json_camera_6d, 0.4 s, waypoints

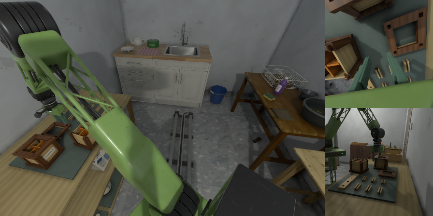R -647 93 879, 1 77 64, -96 -17 21, 42. Base. Camera 767, 0 -76 -64
{"arm": {"position": [-0.647, 0.093, 0.879], "rotation": [-0.266, 0.617, -0.741, -0.964, -0.166, 0.208], "gripper": 0.042}, "base": [0.000, 0.000, 0.000]}

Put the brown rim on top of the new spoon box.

{"arm": {"position": [-0.793, 0.124, 0.936], "rotation": [-0.202, 0.633, -0.747, -0.979, -0.130, 0.154], "gripper": 0.042}, "base": [0.000, 0.000, 0.000]}
